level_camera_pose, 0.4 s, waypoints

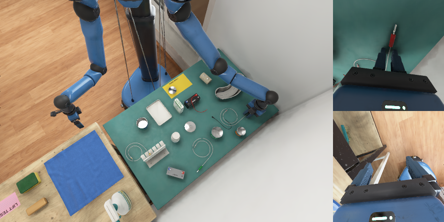R -537 1112 305, -3 99 -15, -47 11 87, 94. L 527 1116 344, -15 98 -11, 59 0 -80, 19. Base. Camera 1131, 1 95 31, 100 -1 0
R366778326497599485453511587094 L632779336485598489559500420019 B500500500

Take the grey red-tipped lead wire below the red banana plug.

L632780336 B500500499
